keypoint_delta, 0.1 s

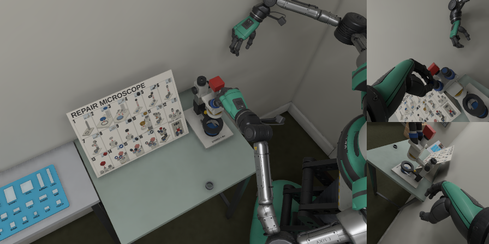R 262 993 1003, 0 100 0, -83 0 -56, 46, tips 15 16 125, 24 77 126, 6 77 125, -10 40 66, -21 39 59. L 156 912 672, -33 80 49, 22 58 -79, 7, tips 12 -34 124, 24 -57 125, 7 -56 124, -10 -41 62, -22 -40 56. Base. Camera 1229, 2 84 54, 100 -2 0

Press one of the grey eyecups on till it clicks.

R498502503496500496504500501t500500500r500500500l500500500 L495513508500498503503507491t503494499i500502500m500499500r500499498l501500498 B500500500
